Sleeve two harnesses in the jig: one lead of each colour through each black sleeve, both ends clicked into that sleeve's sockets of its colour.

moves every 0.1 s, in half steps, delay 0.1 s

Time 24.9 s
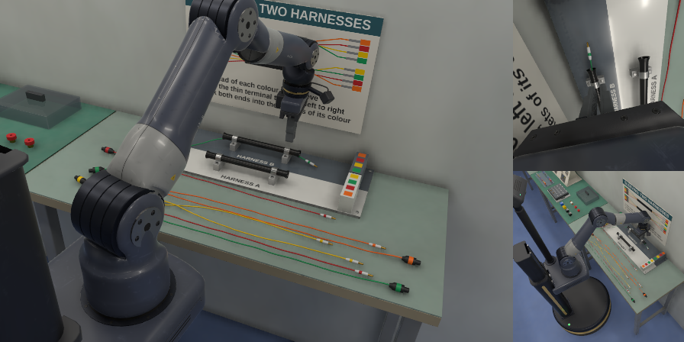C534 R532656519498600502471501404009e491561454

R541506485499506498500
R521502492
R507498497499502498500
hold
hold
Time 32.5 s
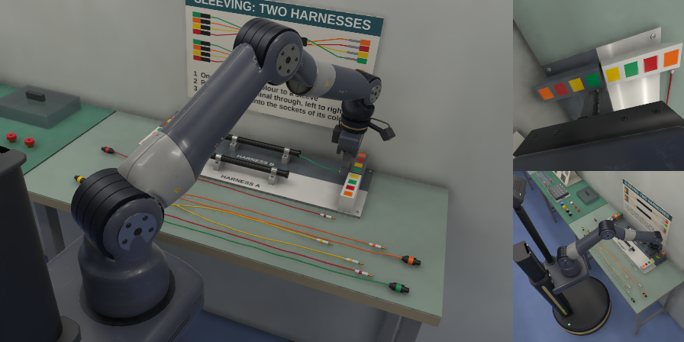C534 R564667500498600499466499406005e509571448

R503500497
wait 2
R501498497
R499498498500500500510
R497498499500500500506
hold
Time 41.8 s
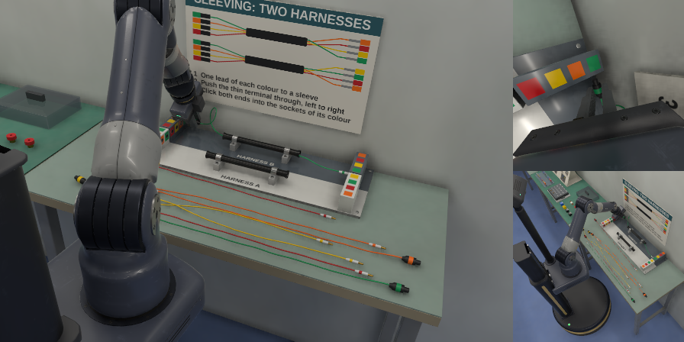C534 R464667557516587547529450582015e454561465

R499498496
R495498498500502500500
R492496501
R492496501
R492498501501500502500
R491498503
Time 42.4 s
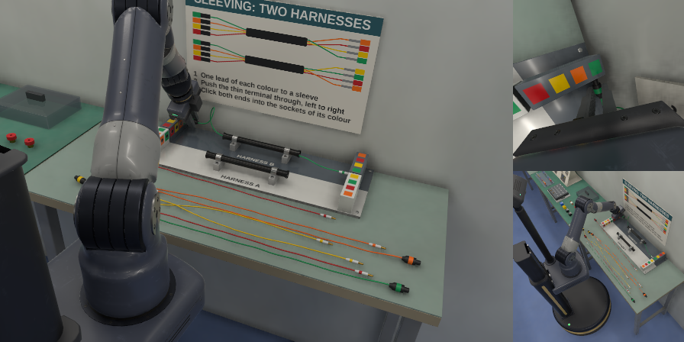C534 R462667557516587547530450581015e453561465

R491498503
R488498502
R486498503
R486498503
R484498504
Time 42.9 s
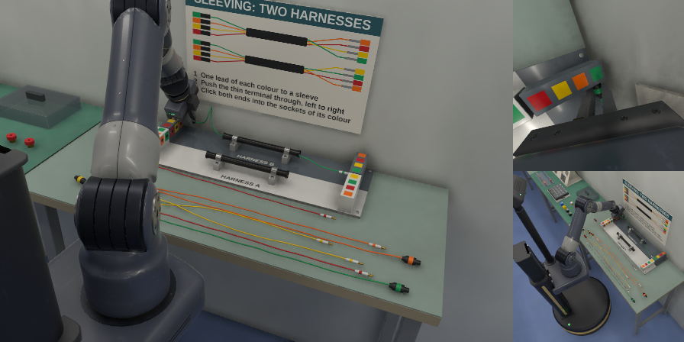C534 R461667558517587547531450581015e452562465

R481498505
R477498506
R479498506
R477498506
R499498498501498502500
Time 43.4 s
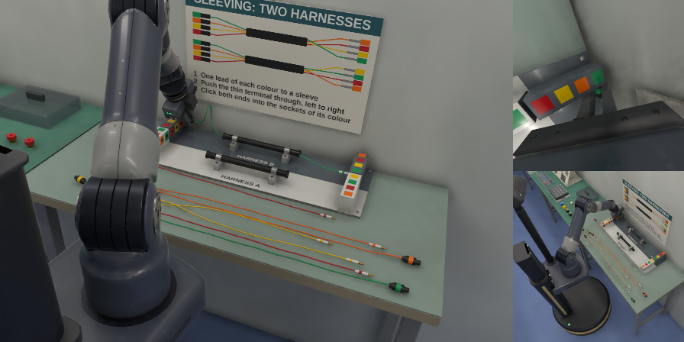C534 R459667559518587546531451581015e451562466

hold
hold
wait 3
R497498497
R499498496500500500510
R499498498500500500504
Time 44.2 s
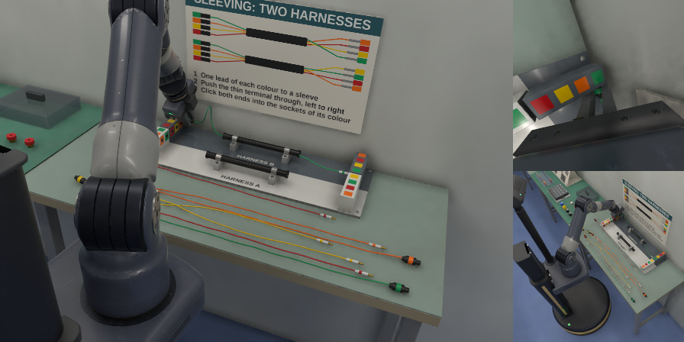C534 R459667559517587547530450581015e451562466

R500496496
R502490493
R500480487
R496464478
R493448470
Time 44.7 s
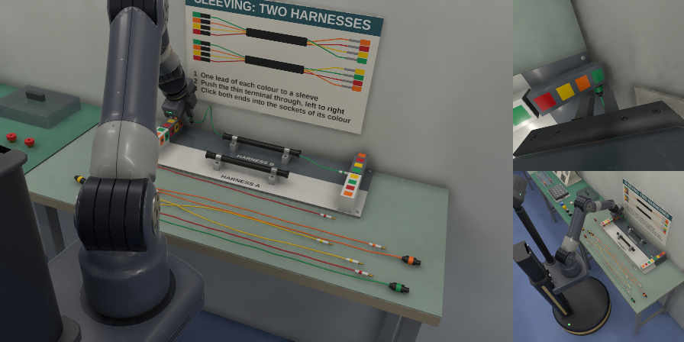C534 R459665558517587546530451581019e451560464

R494438462499498498500
R498434454499494496500
R510444447495484493500
R527458441489474489495
R548478433485460482500
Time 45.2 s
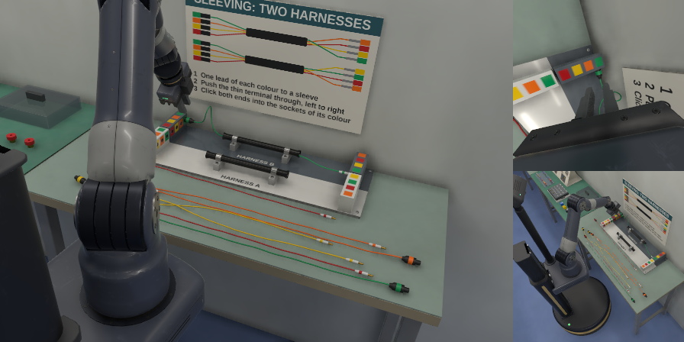C534 R459650547517587546524451584019e451548451

R563490428481448477500
R573498426478442476500
R576502423478438476500
R578502422478436476500
R576502423481436477500
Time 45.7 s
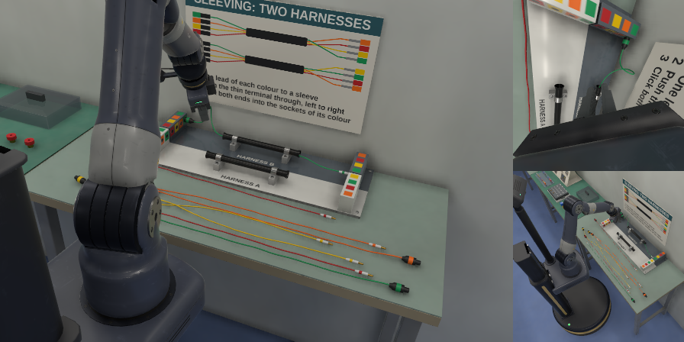C534 R476647528514591538472467590014e459541439

R580502421479434478500
R577500425480434480500
R575502425480434482500
R575502421481434484500
R576502423482432485500
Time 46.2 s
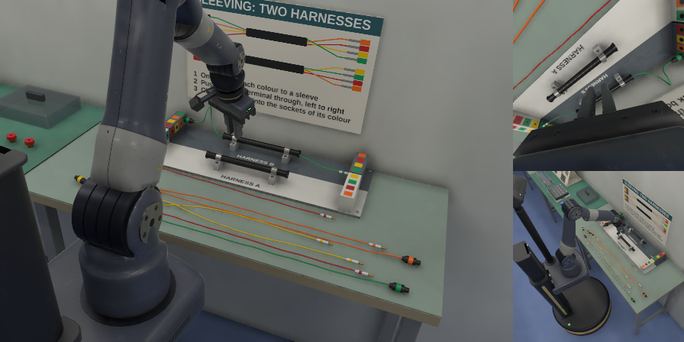C534 R496648507510595529420490559014e466537430

R577500425482432485500
R578500422482432485500
R574502423482432487500
R576502423483430489500
R578502422484430491500
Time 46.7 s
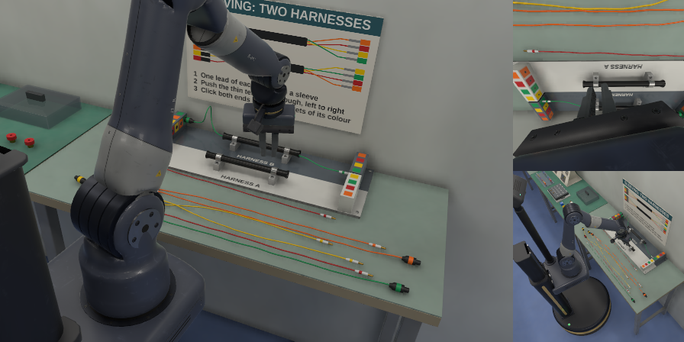C534 R517648486506598519400506500014e473537423

R575502425485432493500
R573504426485432495500
R572512429486434497500
R569522432488438496500
R562534438489442498500
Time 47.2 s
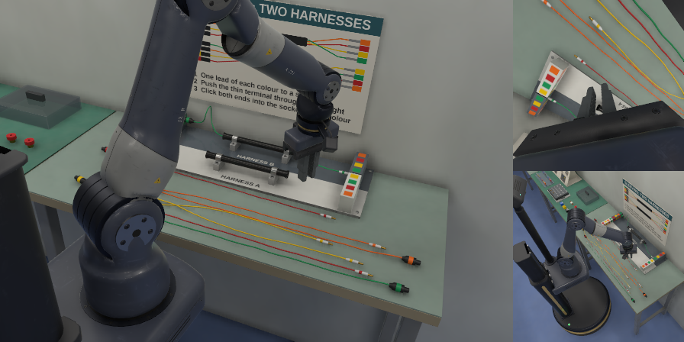C534 R537650466501600509421506439014e483539420

R558544442489448498500
R548548450491456499500
R538544460494464500500
R528530472496474500500
R517518483497484499500
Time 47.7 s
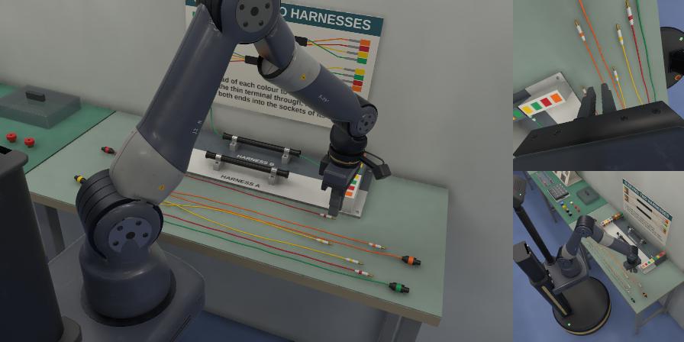C534 R551661451499600501457500410014e497545421

hold
R499502498500498500500
hold
hold
R502514499
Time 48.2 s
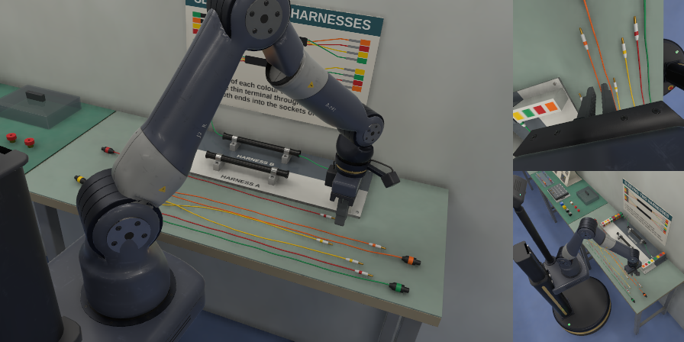C534 R554664449499600500464499407014e499547421

R504530499499500498500
R506544498
R504548499
R502536499
R500518500
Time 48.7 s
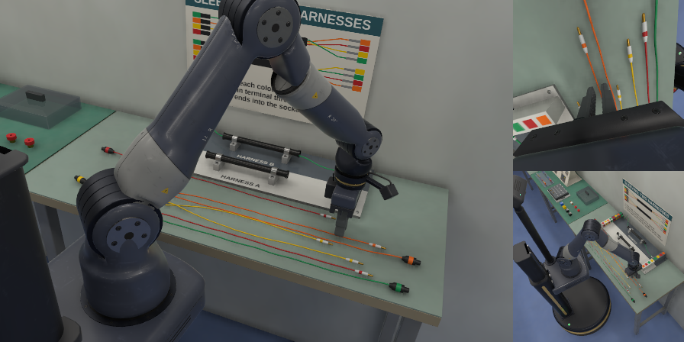C534 R555673449499600499464499407014e504551423

R499506498
hold
R499502498500498500486
hold
R499502498500500500500
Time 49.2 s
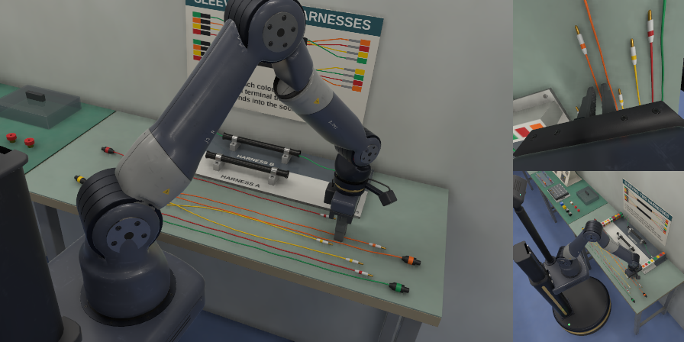C534 R555675449500600499465499407008e506552424

hold
hold
hold
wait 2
R498494501498498494500
R494486502496496489500
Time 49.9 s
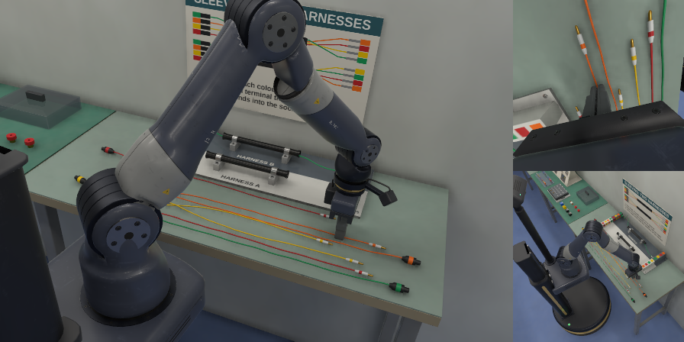C534 R555675449499600500465499406001e506552424

R480476510496492482500
R464470518495490481500
R445464531494486479500
R428462542494484477500
R411464552495480481500
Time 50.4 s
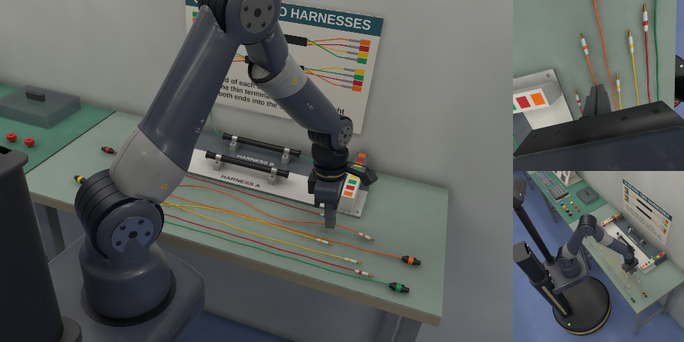C534 R548669453515599496472500404001e494545425

R400468563497476486500
R399472572498472490500
R403478579500468494500
R408484590500464496500
R415488593501460497500
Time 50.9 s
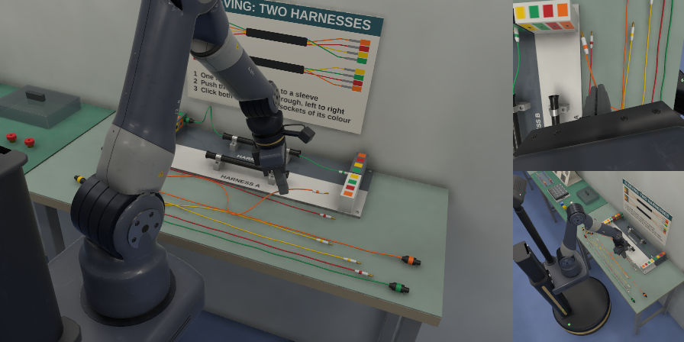C534 R521660471530595499497500400001e474538428

R418492601502456499500
R423496603502456499500
R424498605501464497500
R425496607501474497500
R419498605
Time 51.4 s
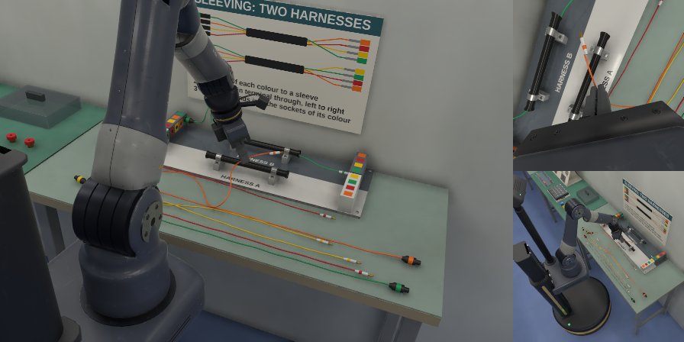C534 R499658499532594511534499406001e465541437

R417500597501502504500
R410500591500516513500
R407500584498526518500
R411504570496530523500
R414508555495528527500
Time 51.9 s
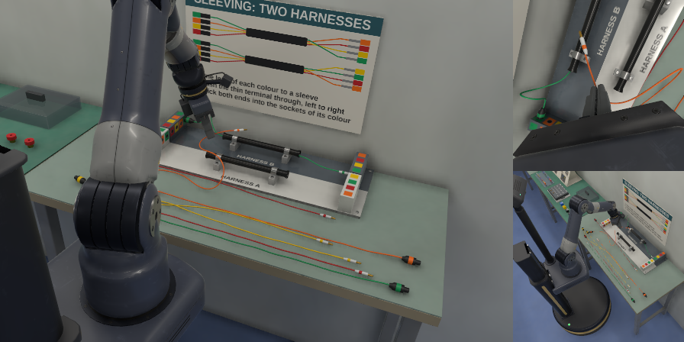C534 R476658525526596509529501404001e456550453

R432510540495524526500
R452510526495518521500
R471508515497512516500
R486506507500508511500
R494504502500504506500
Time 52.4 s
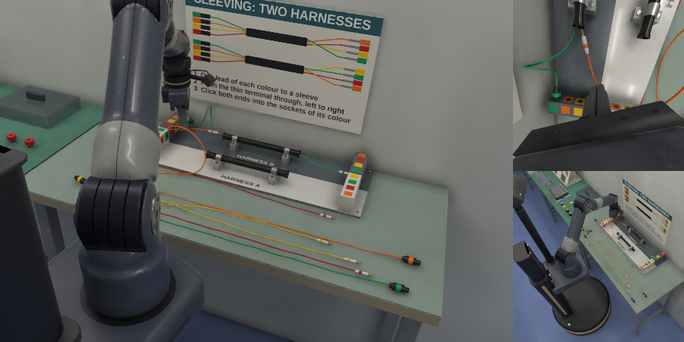C534 R459661536508600500509499400001e454559463

hold
hold
hold
hold
R503498497
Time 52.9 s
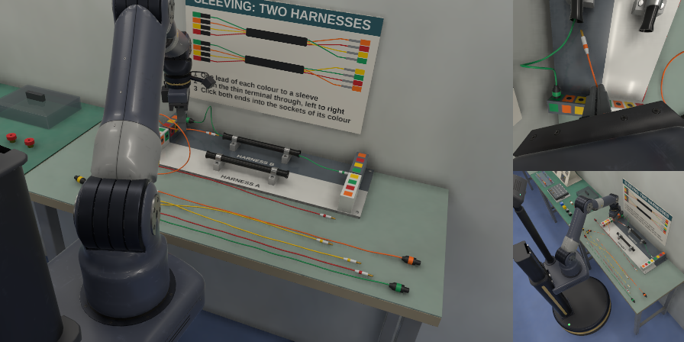C534 R458662536505600500507499400001e454559463

R505498496
hold
hold
hold
hold
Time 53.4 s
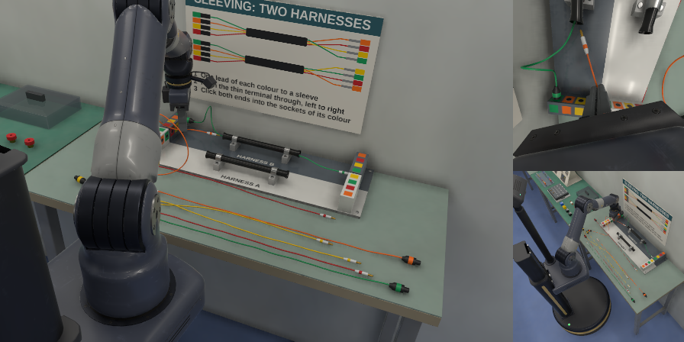C534 R458662536505600500507499400001e454559463

hold
hold
hold
R506498500500498500500
R513500500
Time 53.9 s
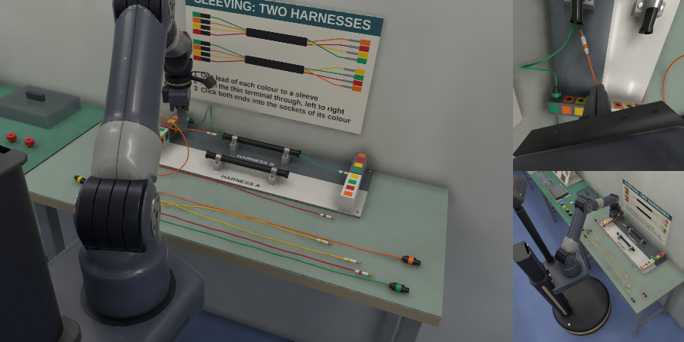C534 R458662536505600500507499400001e454559463

R521504499501496502500
R530506500
R539508501500496504500
R541508502499494509500
R547508506500498511500
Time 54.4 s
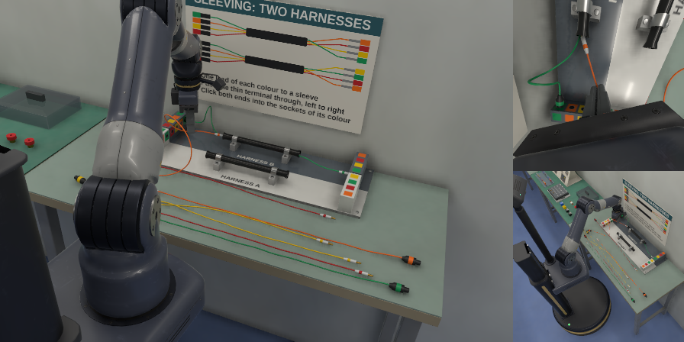C534 R464663537503600500510499401001e458560464

R548508510502504510500
R551506506507514506500
R555504503511522502500
R542500499513522500500
R530500500512518498517
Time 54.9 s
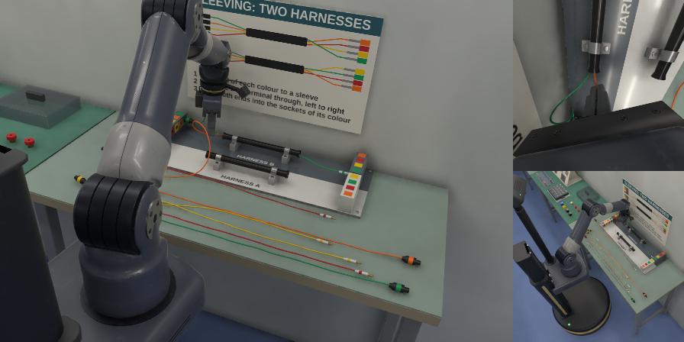C534 R478666539496600504502504400001e466563465

R516498498507512497500
R507498497502504499500
R501498497
R499496498
R498486494
